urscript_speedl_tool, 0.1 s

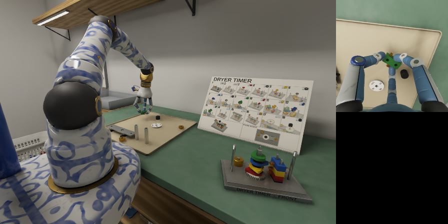R -149 260 901, -14 99 9, 86 7 50, 27, tips 0 -25 146, 11 6 146, -22 13 147. Base. Camera 320, 0 29 96, 100 0 0

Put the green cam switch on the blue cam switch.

speedl(in_tool([-0.222, 0.068, -0.057, -0.08, 0.01, 0.73]), a=5)
rq_move(234)
set_thumb([0.000, 0.000, 0.000])
set_index([0.000, 0.000, 0.000])
set_middle([0.000, 0.000, 0.000])
set_base([0.000, 0.000, 0.00])
